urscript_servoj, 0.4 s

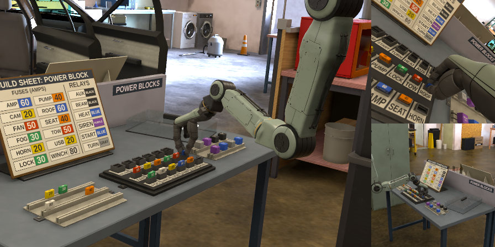R joints 18 4 105 11 -74 -17, 586 -103 51, 0 0 -100, 100 0 0, 2, tips 19 44 148, 30 65 151, 8 66 149, -13 51 67. Torso joints 780. Base. Camera -454 1341 613, 57 -78 -25, -80 -60 8
servoj([0.3105, 0.0757, 1.8327, 0.1950, -1.2924, -0.3043])
rq_move(250)
set_thumb([0.019, 0.044, 0.148])
set_index([0.030, 0.065, 0.151])
set_middle([0.008, 0.066, 0.149])
set_ring([-0.013, 0.051, 0.067])
set_torso([0.780])
set_base([0.000, 0.000, 0.0000])

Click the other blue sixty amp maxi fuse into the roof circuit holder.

servoj([0.3078, 0.0746, 1.8345, 0.1931, -1.2935, -0.3036])
rq_move(245)
set_thumb([0.019, 0.043, 0.148])
set_index([0.030, 0.067, 0.151])
set_middle([0.008, 0.067, 0.149])
